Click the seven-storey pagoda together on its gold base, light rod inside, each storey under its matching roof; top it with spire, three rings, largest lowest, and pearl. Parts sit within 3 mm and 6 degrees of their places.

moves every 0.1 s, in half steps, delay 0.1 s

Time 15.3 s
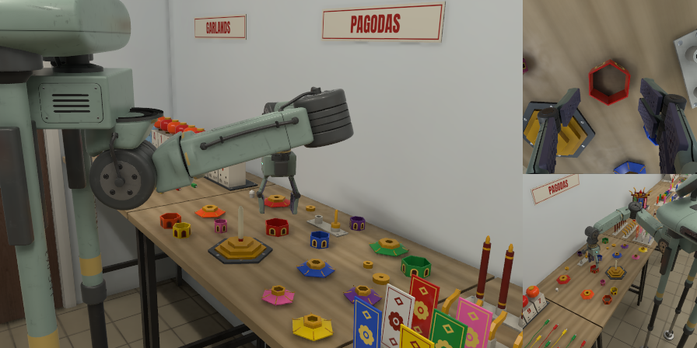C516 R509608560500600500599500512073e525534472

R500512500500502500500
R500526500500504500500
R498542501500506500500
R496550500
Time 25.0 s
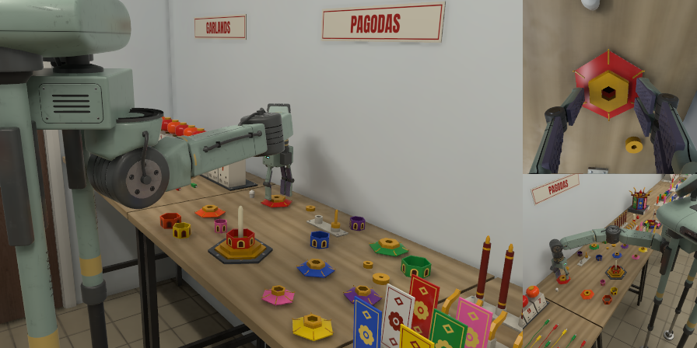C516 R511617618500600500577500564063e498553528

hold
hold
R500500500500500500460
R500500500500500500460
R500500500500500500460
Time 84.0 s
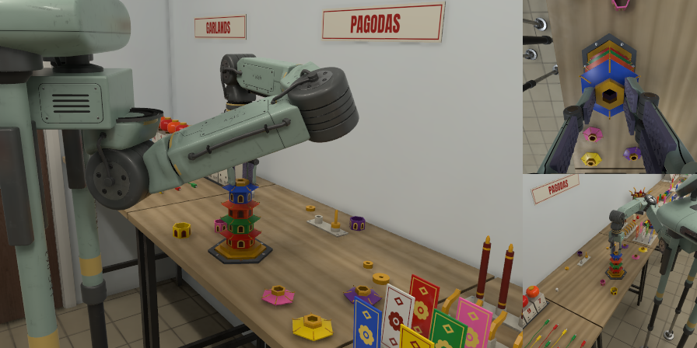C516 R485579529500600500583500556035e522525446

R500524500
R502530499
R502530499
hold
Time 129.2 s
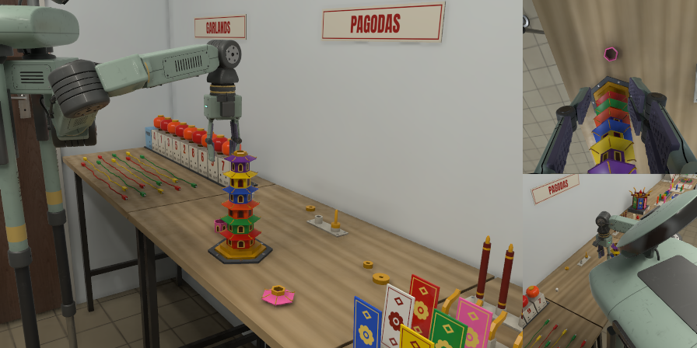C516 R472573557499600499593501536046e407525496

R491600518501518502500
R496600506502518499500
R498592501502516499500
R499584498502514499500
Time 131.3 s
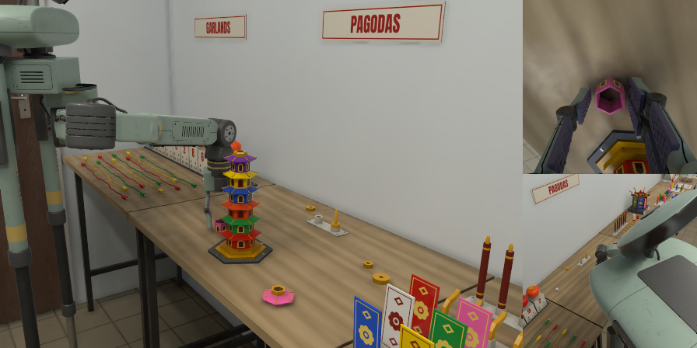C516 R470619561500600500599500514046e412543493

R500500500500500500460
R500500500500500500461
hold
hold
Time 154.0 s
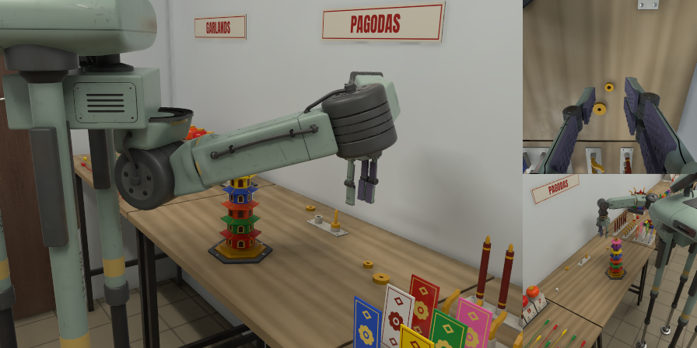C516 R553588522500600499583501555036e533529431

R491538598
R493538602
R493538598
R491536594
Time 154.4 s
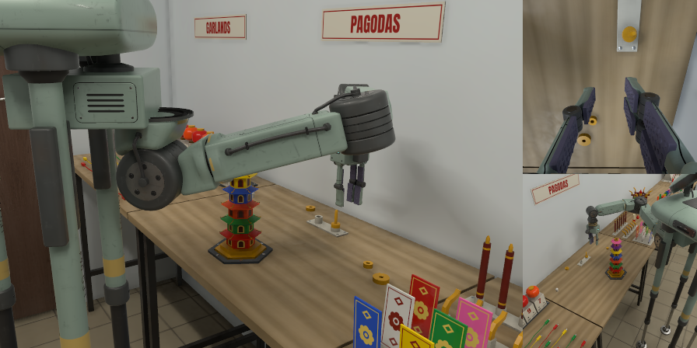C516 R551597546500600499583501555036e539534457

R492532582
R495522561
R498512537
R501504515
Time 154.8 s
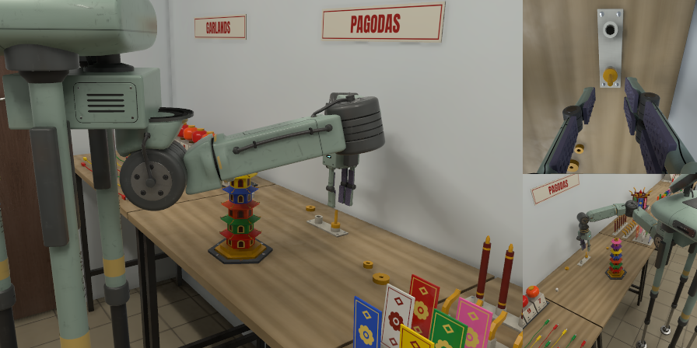C516 R549602560500600499583501555036e540537469

R502502504
hold
hold
hold
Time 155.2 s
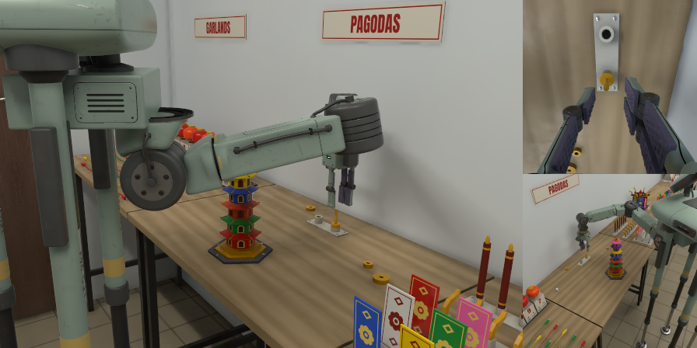C516 R549603561500600500583500555036e540538471

hold
hold
R499500503
hold
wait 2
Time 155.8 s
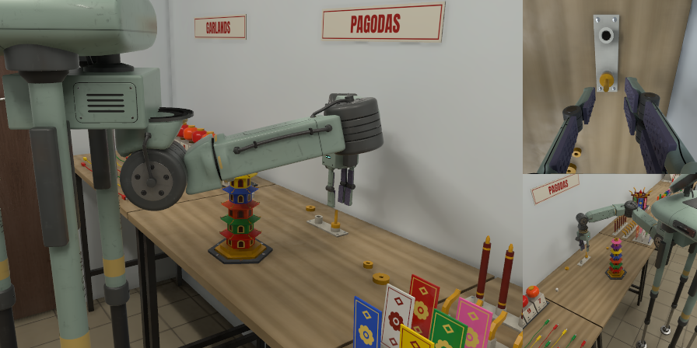C516 R549603561500600500583500555036e540538471

R496510497
R493520495
R496536496
R497546499
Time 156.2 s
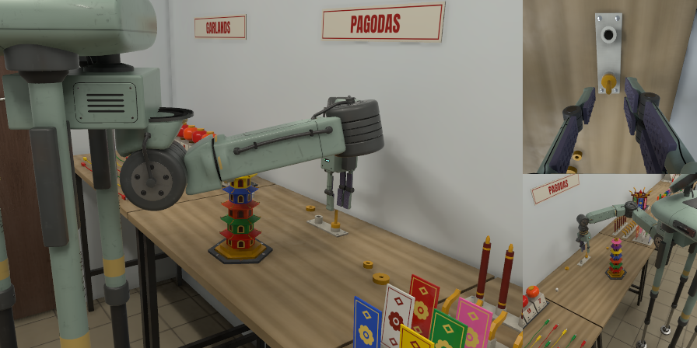C516 R548606560500600500583500555036e540539471

R500548500
R500544500
R500532500
R500518500
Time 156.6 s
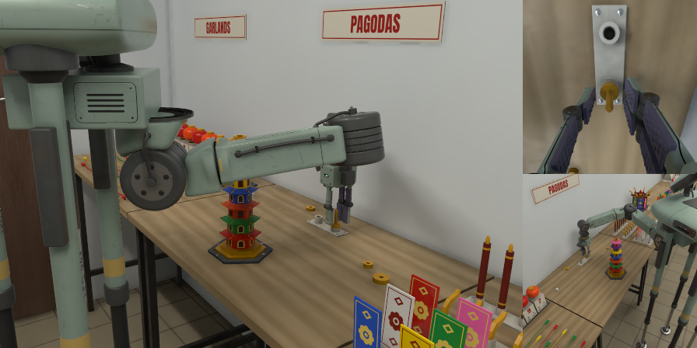C516 R548616560500600500583500555036e541544471

R499508498
hold
R500500500
R501500502500500500464
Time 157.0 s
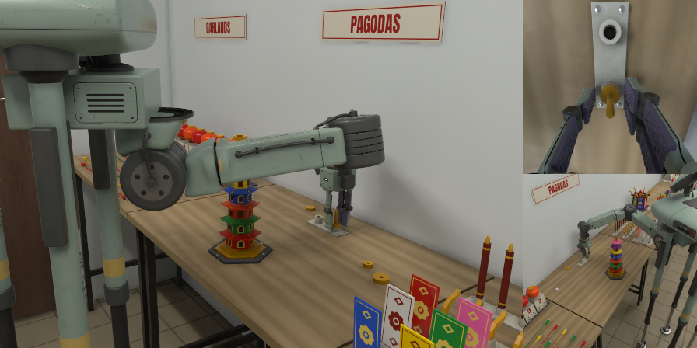C516 R548617560500600500583500555036e541545471

hold
hold
hold
hold
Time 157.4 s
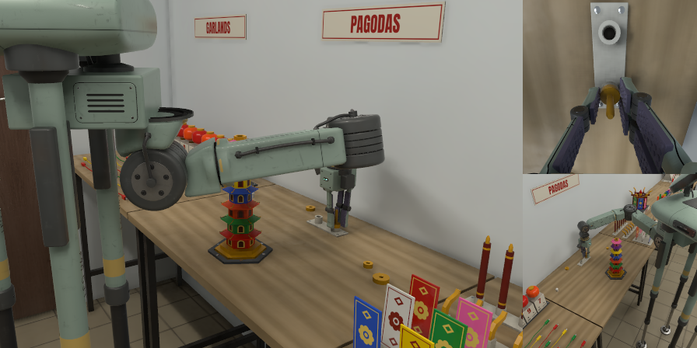C516 R548617560500600500583500555023e541545471

hold
hold
hold
hold
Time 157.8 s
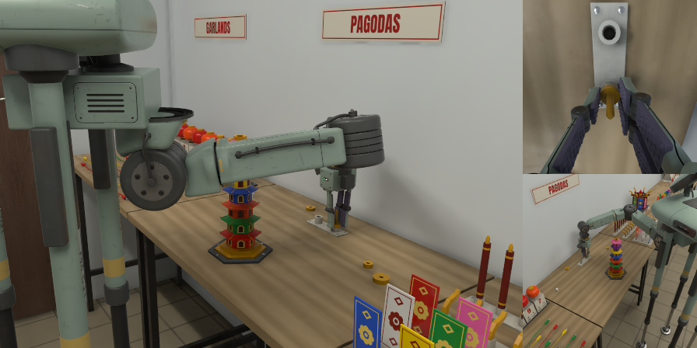C516 R548617560500600500583500555023e541545471

hold
R500486500
R500470500
R497444499
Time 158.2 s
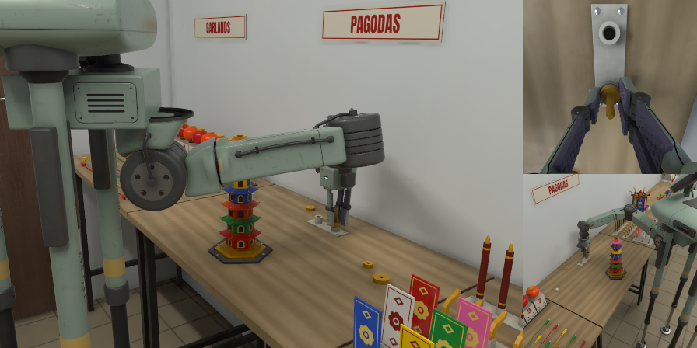C516 R548614560500600500583500555022e541543471

R493422495
R473410487
R453410479
R444414472
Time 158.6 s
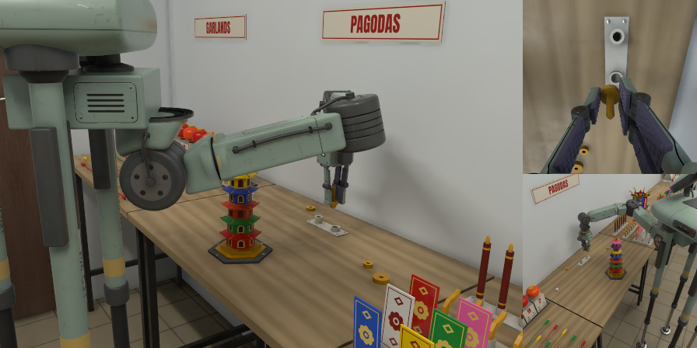C516 R544598558501600500583499555022e539536468

R437418469
R435418468
R435418468499500503500e491476478
R435418468e495490482
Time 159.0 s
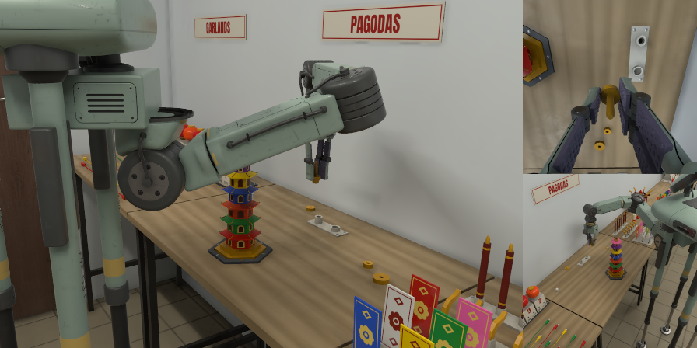C516 R529577550501600501583499555022e536524460

R436418467e491478482
R437418469
R433416469
R433420469
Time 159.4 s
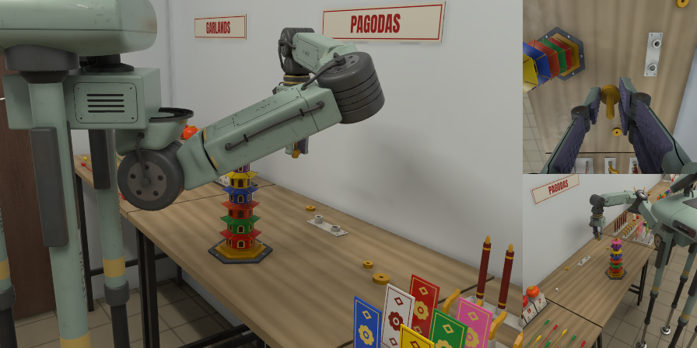C516 R515559543500600501583499555022e533517456

R433420469
R427432465e494488501
R419446460e497496504
R418470461e491486496
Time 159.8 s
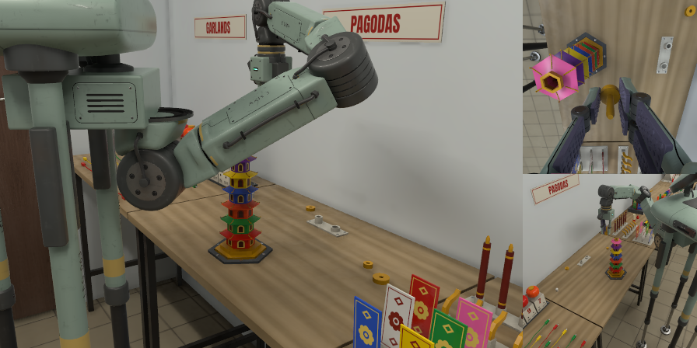C516 R501545536500600501583499555022e530512455

R421490464e489484492
R441500472
R464502482
R483502493
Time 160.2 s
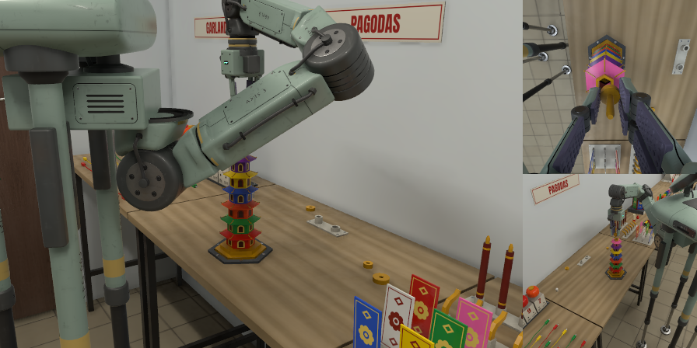C516 R486543528500600500583500555022e528509453

hold
hold
hold
hold
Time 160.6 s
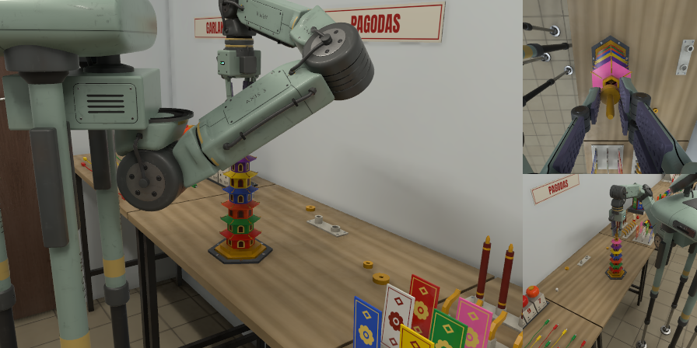C516 R485543528500600500583500555022e528509453

R503506501
R504512503500498500500
R502516504
R501518502
R500518500
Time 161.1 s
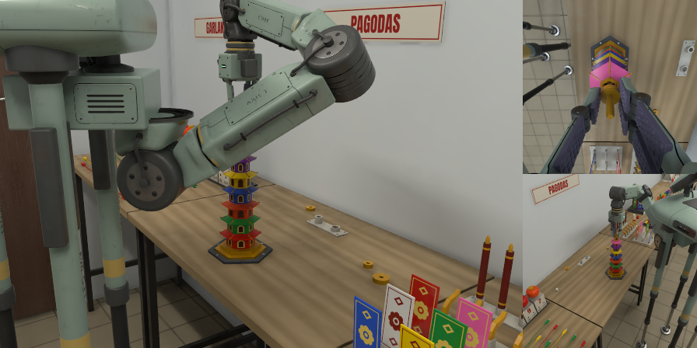C516 R485546529500600500583500556022e529510454

R499520498
R500520500
R502520499
R502522499
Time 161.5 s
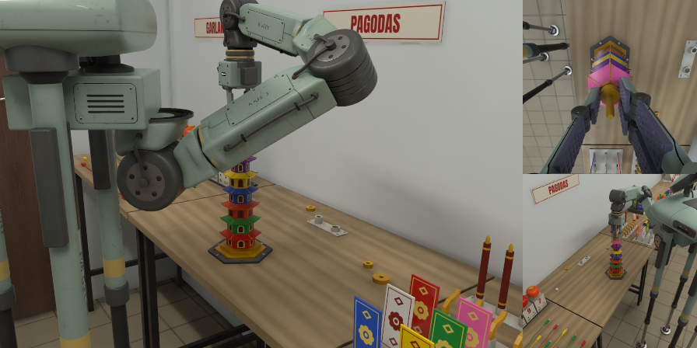C516 R485549529500600500583500556022e530511453

R502528499500500500500
R502528499
hold
hold
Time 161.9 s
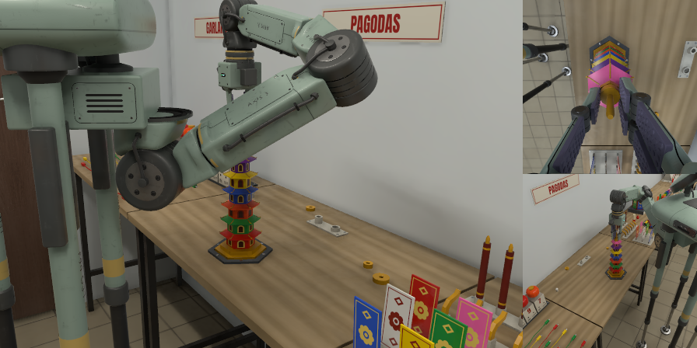C516 R485549528500600501583499556022e530511453

R503518501
R503508501
R500502500
R500500500500500500512
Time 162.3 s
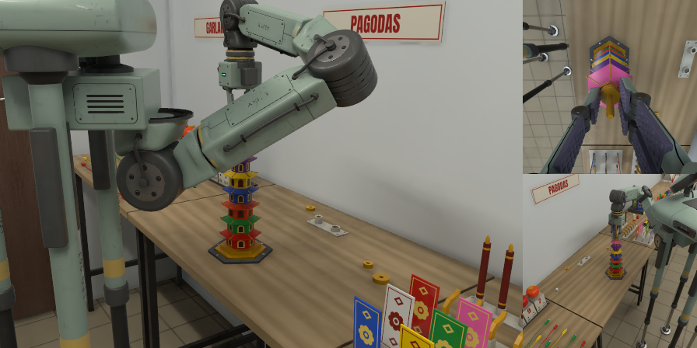C516 R485549529500600500583500556022e530511453

R500500500
hold
hold
R500496500
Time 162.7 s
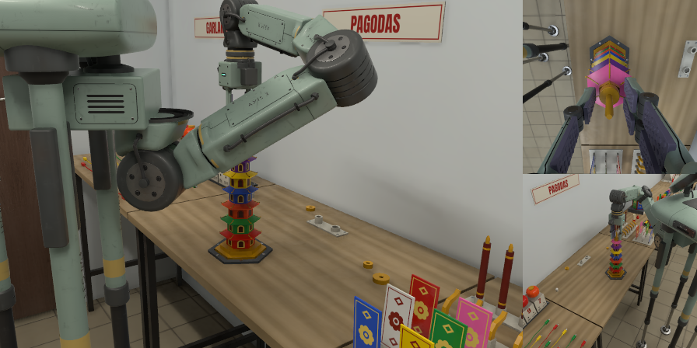C516 R485549529500600500583500556035e530511453

R500488500
R500474500
R500454500
R500440500498500501514
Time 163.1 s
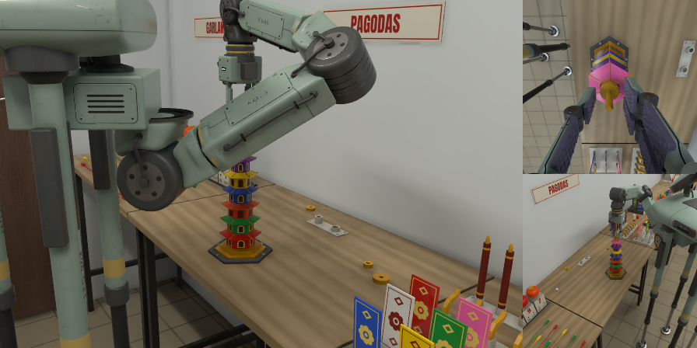C516 R486543529500600500583500556035e528509453

R505448497
R517474494
R534508483
R548538476
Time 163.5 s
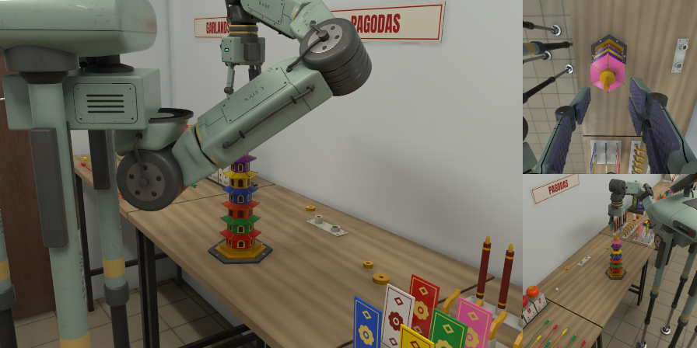C516 R489537527499600500583501556049e528509452

R559558470
R566566467499500498500
R568568466
R568568466e505544439
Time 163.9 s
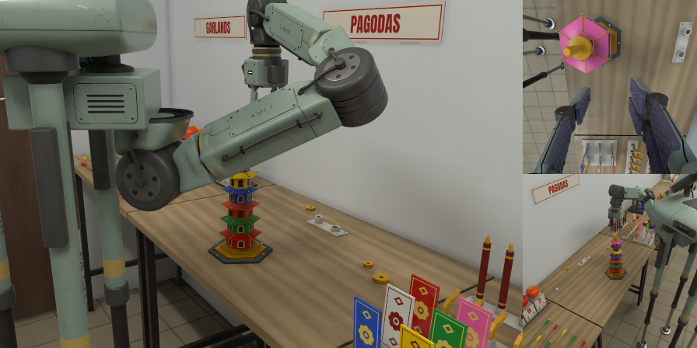C516 R503551520500600500583500556049e533521441

R568570466e493530432
R567568464e491532437
R568568466e484520437
R568568466e483520444
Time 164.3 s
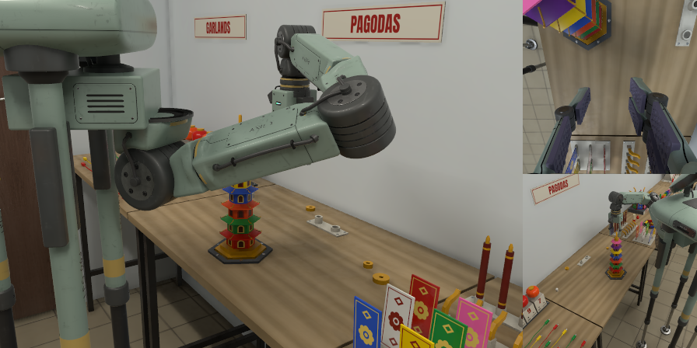C516 R517565513500600499583501556049e532527430

R570568465
R570568465e493542459
R570570465500502500500e483516457
R568568466e482510464
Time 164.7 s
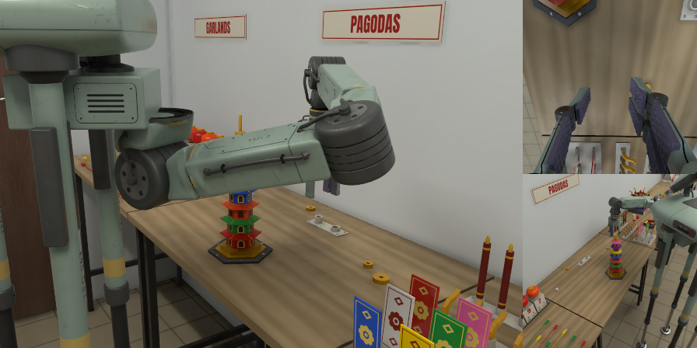C516 R534582505499600499583501556049e529534416

R570568465
R570570465
R570568465
R568568466
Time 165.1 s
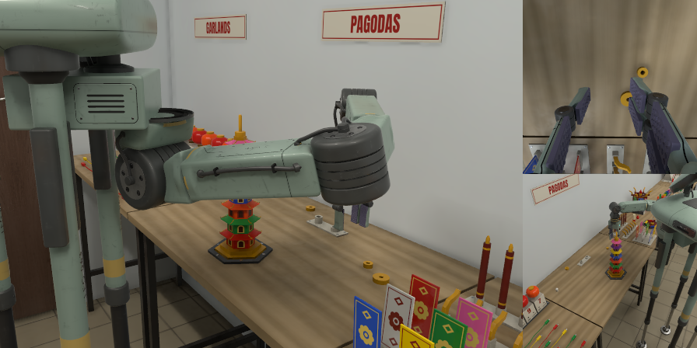C516 R547595498499600499583501555049e527540412

R563564469
R554554473
R539538480
R524522490
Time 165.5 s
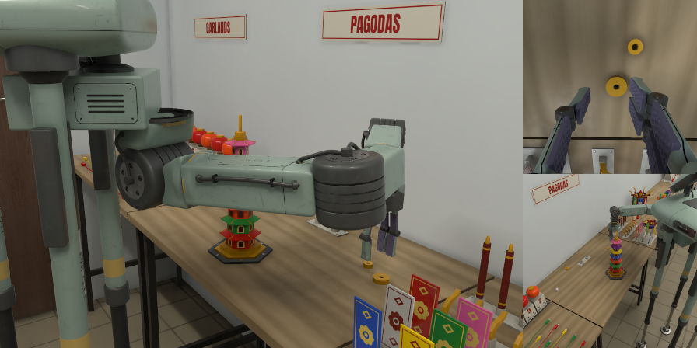C516 R560609492499600499583501555049e527548409

R512510496
R502502499499500498500
hold
hold
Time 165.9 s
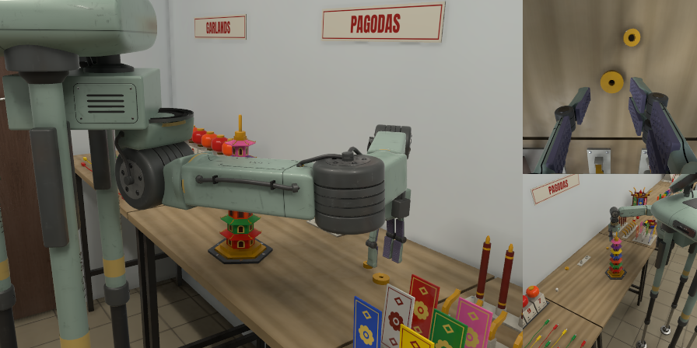C516 R563610491500600499583501555049e527549408

R501512502
R502526504502500499500
R502538504
R502542504
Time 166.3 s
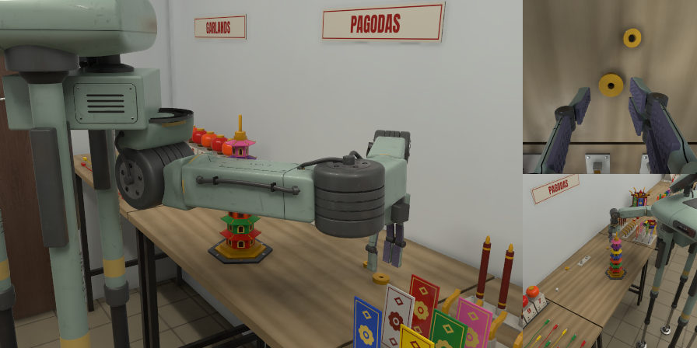C516 R563615491500600500583500555049e527552408

R501536502
R501524502
R500510500
hold
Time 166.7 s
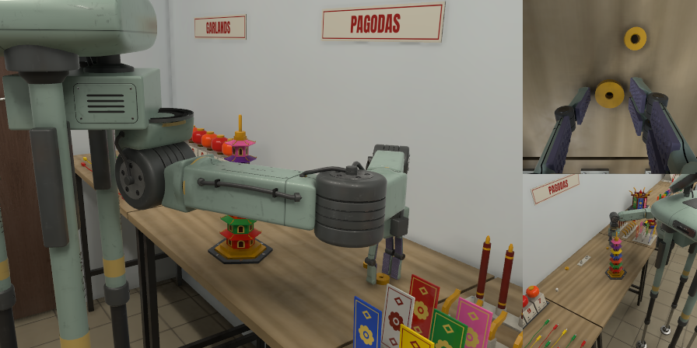C516 R563621492500600500583500555049e527554409

R500500500
R500500500500500500460
R500500500500500500460
R500500500500500500460
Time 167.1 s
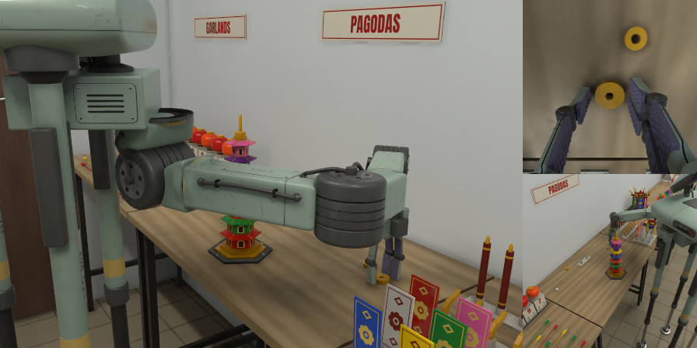C516 R563621492500600500583500555045e527555409

R500500500500500500460
hold
hold
hold
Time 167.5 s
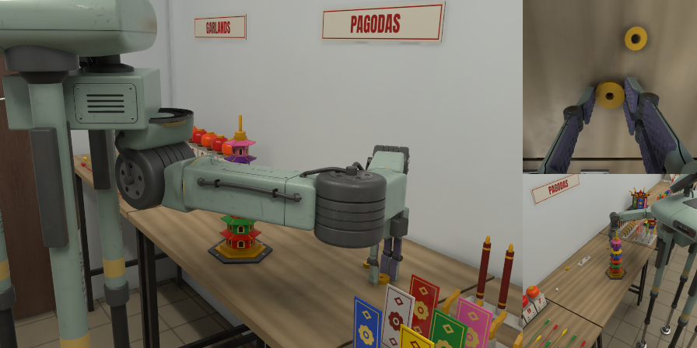C516 R563621492500600500583500555035e527555409

hold
hold
hold
R500488500
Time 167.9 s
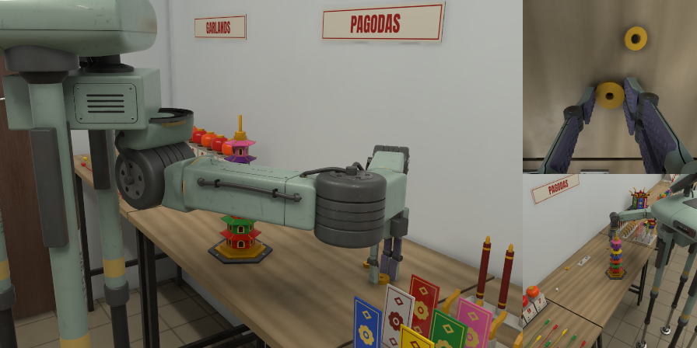C516 R563621492500600500583500555035e527555409

R498472501
R493450504
R484430508
R464422518
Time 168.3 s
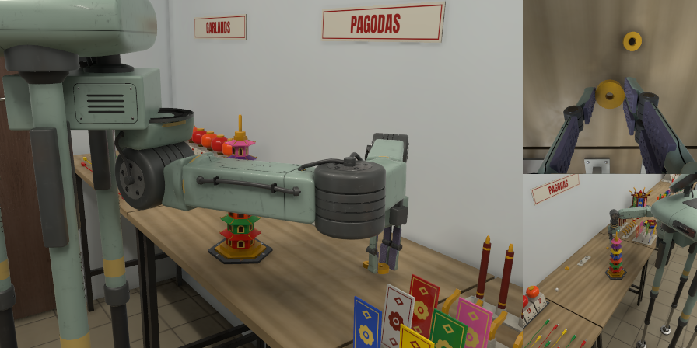C516 R562613492501600500583500555035e527551409

R446420527
R437426530
R435424531501500502500
R435426531e503464519
